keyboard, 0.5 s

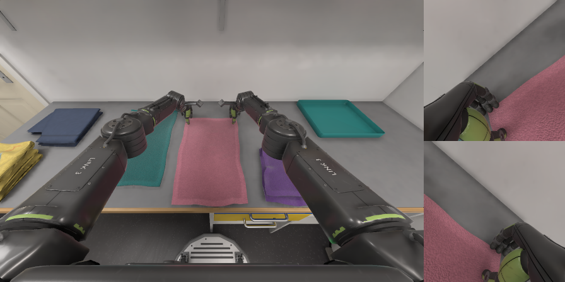R 120 534 638, -1 100 1, -7 -1 100, 38, tips 15 20 124, 21 73 125, 4 73 125, -12 74 122, -27 75 110. L -132 533 635, 1 100 1, -6 1 -100, 37, tips 15 -21 124, 21 -73 125, 4 -73 125, -12 -74 122, -28 -75 109. Base. Head 0 49. Camera 1351, 0 75 66, 100 0 0

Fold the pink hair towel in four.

R> r1 s6 x11 thumb 0 5 0 index 0 -7 0 middle 0 -8 0 ring 0 -7 0 little 0 -5 0 L> f2 s6 x11 thumb 0 -5 0 index 0 6 0 middle 0 7 0 ring 0 7 0 little 0 7 0
